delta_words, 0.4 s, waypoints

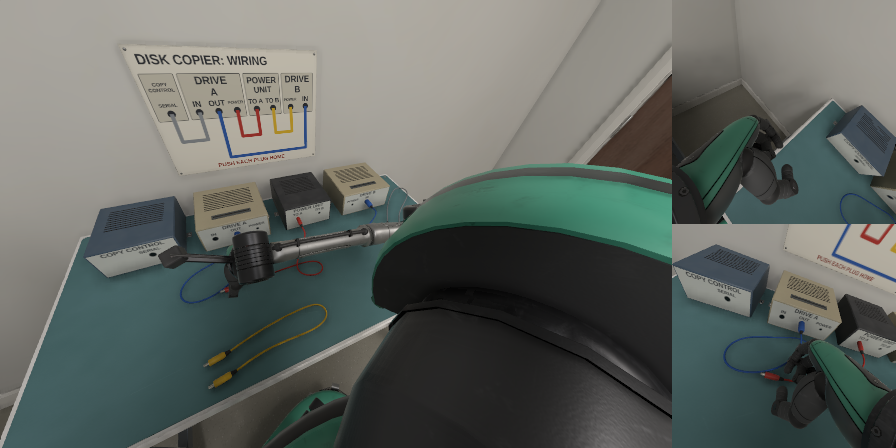R -190 458 264, -27 95 -16, -27 8 96, 10, tips 17 29 106, 18 65 108, 7 43 74, -10 41 66, -22 39 60. L -493 333 69, 37 64 68, 90 -43 -8, 15, tips 17 -25 106, 17 -68 108, 6 -43 74, -10 -40 66, -21 -39 59. Base. Head -50 40. Camera 514, 6 70 72, 100 -8 0

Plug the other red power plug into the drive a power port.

R left 10 down 19 near 4 tipaway 4 ccw 9 tipleft 1 open 1t500500500i500500500m500500500r500500500l500500500 L right 0 open 1t500501500i500500500m500500500r500500500l500499500 B500500500 E500500
